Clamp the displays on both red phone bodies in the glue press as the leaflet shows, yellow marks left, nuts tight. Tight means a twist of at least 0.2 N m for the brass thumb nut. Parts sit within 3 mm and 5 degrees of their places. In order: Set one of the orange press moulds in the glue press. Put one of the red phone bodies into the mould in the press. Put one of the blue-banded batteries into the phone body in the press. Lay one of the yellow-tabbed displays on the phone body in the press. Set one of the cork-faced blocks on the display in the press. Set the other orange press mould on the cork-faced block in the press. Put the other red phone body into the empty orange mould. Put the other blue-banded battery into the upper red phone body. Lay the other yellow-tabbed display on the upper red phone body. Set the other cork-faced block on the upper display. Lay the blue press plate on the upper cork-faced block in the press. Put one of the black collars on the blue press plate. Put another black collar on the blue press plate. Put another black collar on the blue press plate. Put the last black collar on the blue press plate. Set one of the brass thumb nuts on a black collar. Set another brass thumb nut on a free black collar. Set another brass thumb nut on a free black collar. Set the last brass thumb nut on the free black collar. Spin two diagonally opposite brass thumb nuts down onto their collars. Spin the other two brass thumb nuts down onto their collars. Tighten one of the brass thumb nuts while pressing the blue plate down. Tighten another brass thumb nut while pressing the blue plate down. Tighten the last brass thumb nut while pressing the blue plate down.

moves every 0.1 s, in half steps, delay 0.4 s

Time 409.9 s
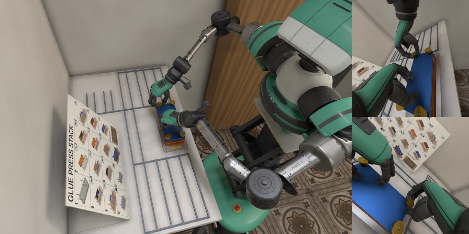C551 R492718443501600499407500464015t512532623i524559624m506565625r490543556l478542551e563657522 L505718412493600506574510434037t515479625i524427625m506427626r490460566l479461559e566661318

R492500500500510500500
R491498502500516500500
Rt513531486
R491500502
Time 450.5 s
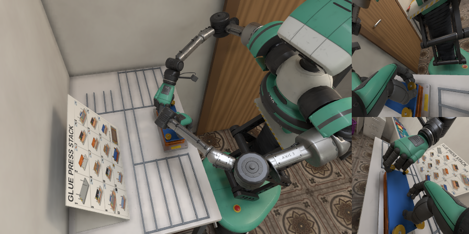C551 R499718432497599490463490408037t515521624i524573625m506573625r490540566l479539560e563658521 L518717402501600500433501425018t517470625i524438625m505437625r490457556l478458551e561663332

L498500498500392500500t499508500i499491500m500493500r500501504l501502503
L500500500502396500500t499506500m501494500r501503505l501502506
L502500502502404500500i499497500r500501506l500500504e532504460
L502500502502406498500l500500503e532544484
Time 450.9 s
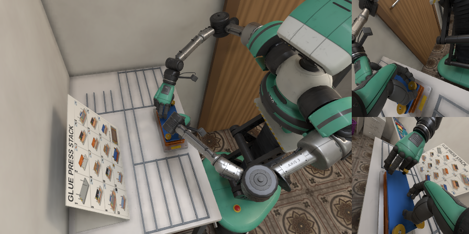C551 R499718432497599490463490408037t515521624i524573625m506573625r490540566l479539560e563658521 L518717402500600500474500403023t516472624i525434625m506434625r490457556l478458551e565663323

L498502502500400498500r500499503l500500502e528568503
L496502499500394500500r500500502
L496500501500390502500r500500502
L496502499500388502500l500500501
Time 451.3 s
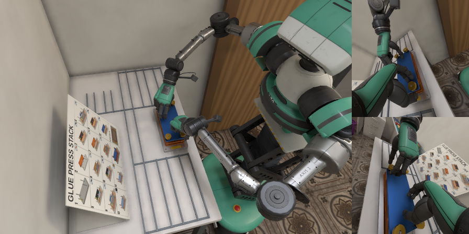C551 R499718432497599490463490408037t515521624i524573625m506573625r490540566l479539560e563658521 L518717402500600499546499411037t515479624i524426625m506427625r490460562l478460557e572662310

L496502499498386500500r500500501e470536578
L498502500498402500500r500500501e466518577
L498502502498444500500l501501501
Rt500502501
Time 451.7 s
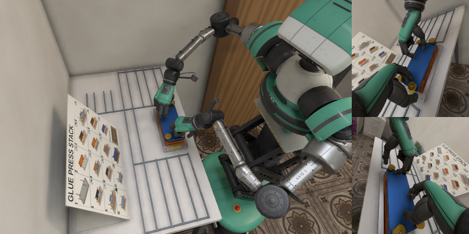C551 R499718432497599490463490408037t515521624i524573625m506573625r490540566l479539560e563658521 L518717402500600501595500468038t515479624i523427625m507427625r490460565l478460558e575674313

hold
hold
hold
Rt500502500 Lt500499500
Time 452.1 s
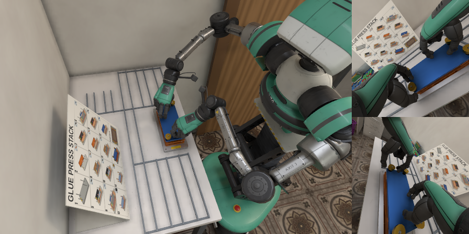C551 R499718432497599490463490408037t515521624i524573625m506573625r490540566l479539560e563658521 L518717402499600501597501523038t515479624i523427625m507427625r490460566l478461559e571678326

L496502499498500498500t500493500i500506500m500506500
L496502497t500488500i500511500m500511500
Lt500489500i500511500m500511500
Lt500497499i500501500m500501500
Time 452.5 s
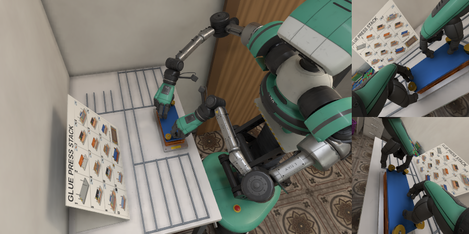C551 R499718432497599490462490408037t515521625i524573625m506573625r490540566l479539560e563658521 L518717402499600500597501523038t515479624i523427625m507427625r490460566l479461560e570679326

Lt501488496i499502499m499503498r500500498l500500498
Lt503474490i498509497m499509495r500500497
L496502499500518500500t504466484i498515494m499514493l501500497
L494500499500542500500t503468486r500500497
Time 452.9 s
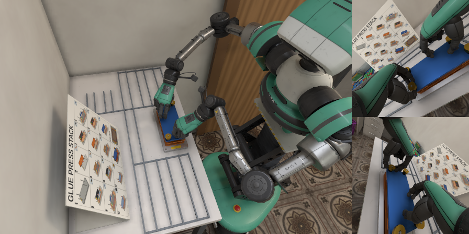C551 R499718432497599490462490408037t515521625i524573625m506573625r490540566l479539560e563658521 L518717402500600500597500523020t515472625i524436625m507436625r490460566l479461560e570678327

L494500499500558500500t503466485i498516494m500515494r500500497l501499497
Rt500501499 L494498499502564500500t501467485
L494500501502564500500t499467485r500500497l500500498e515474454
L494500501502564500500t496467484l500500498
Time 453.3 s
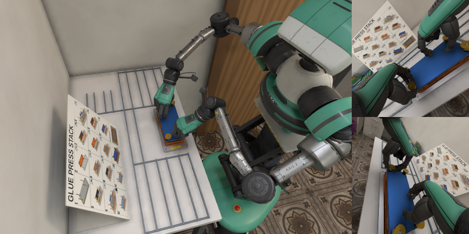C551 R499718432497599490463490408037t515521625i524573625m506573625r490540566l479539560e563658521 L518717402500600499598500519017t516469623i523437625m506437624r490460564l479461558e571678326

L496498501500552500500m500511495r500499497l500500498
R500518500 L495498503502536500500t491467484l500499498
Rt500502501 L497498504502526500500
L496500501502522500500t488468485r499499498l500499499
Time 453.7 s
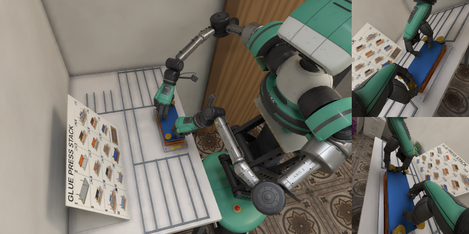C551 R499718432497599490463490408038t515520624i524573625m506573625r490540566l479539560e563658521 L518717401500600499595500470015t523468624i522437624m506440623r490460560l479460554e574674316

Rt500502501 L496500501500522500500
Rt500502501 L496498501500522500500t487468484l500499499
Rt500503501 L495500503500522500500t487468485i499515495r500499499
L497500504500522500500
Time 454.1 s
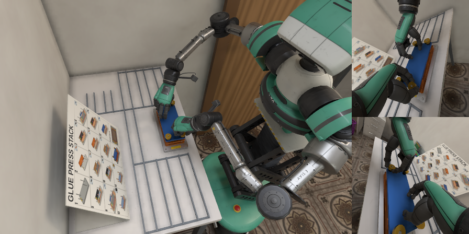C551 R499718432497599490463490408038t515520624i524573625m506573625r490540566l479539560e563658521 L518717402500600500585500447013t525467623i523437624m506440623r490459558l479460552e575671312

L497500504500524500500t490469486i498515495m500509496r500499499
L498502502500496500500
hold
Rt501503500
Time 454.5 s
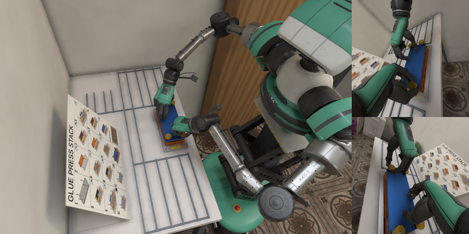C551 R499718432497599490463490408038t515520625i524573625m506573625r490540566l479539560e562658521 L518717401500600499576500435015t520468624i524437625m506440623r490458556l478458551e576670310

hold
hold
Rt501502499 L495500505500508498500t491470486m501509496
L495500507501514496500t491471487i498515495
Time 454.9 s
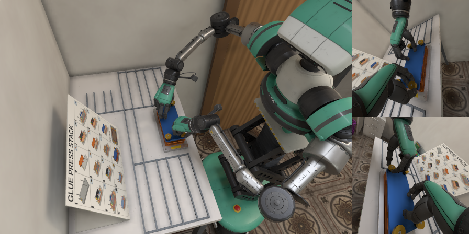C551 R499718432497599490462490408037t515521625i524573625m506573625r490540566l479539560e563658521 L518717401500600499577500436015t518468624i524436625m505440623r490457556l478458551e576670310

L495500507m501508497
Li498514495m501507497
Lt515480492i497515495m499510496
Rt499504500 L504500501500502500500t514492499i498511497m499509497r500499500
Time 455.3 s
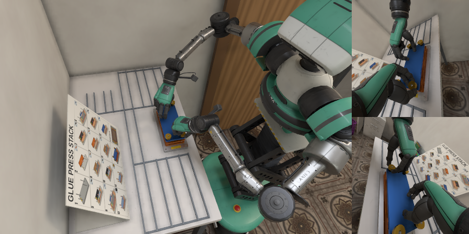C551 R499718432497599490463490408037t515521624i524573625m506573625r490540566l479539560e563658521 L518717401500600499575499434015t517469624i524436625m505440623r490457556l478458551e576670310

Lt512498501i499508498m499508497
Rt498502501 Lt512499502i499507498m500508497
Lt508501502i499506498m500507497
Rt498503501 L506496499t507508504i499501499m500502498r500501502l500501501
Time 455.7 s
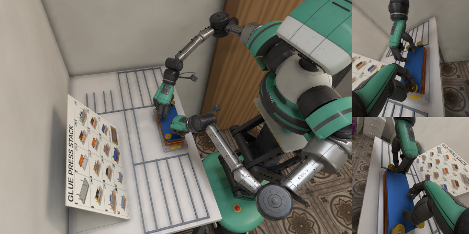C551 R499719432497599490462490408037t517521624i524573625m506573625r490540566l479539560e563658521 L517717402501600500572499431000t504447615i523443623m506442623r490457556l478458551e575669311

R502518498 L506488499t507521507i500492501m500493500r500501503l500501503
L506482501t506530508i500487501m500487500r500502508l501502507
R502516498t498503500 L506486501t507531507i500487501m500487501r500501505
L502490498498494498500t508526504m499492501
